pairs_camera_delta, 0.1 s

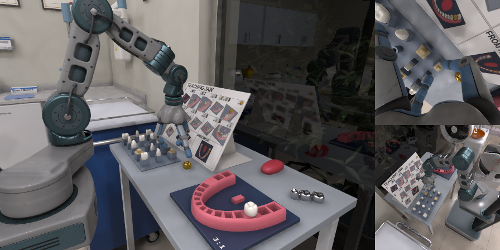R -60 70 849, -6 92 39, 51 36 -78, 160, tips 0 -126 136, 28 0 157, 0 126 136, -28 0 157. Base. Camera 383, 0 -96 -30

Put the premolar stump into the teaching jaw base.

position x=+0 y=+13 z=+4 rotation rx=+0.3 ry=+0.1 rz=-0.1 thumb thumb_x=+0 thumb_y=+0 thumb_z=+0 index index_x=-1 index_y=+0 index_z=+0 middle middle_x=+0 middle_y=+0 middle_z=+0 ring ring_x=+1 ring_y=+0 ring_z=+0 | base forward=+0 left=+0 turn_left=+0.0
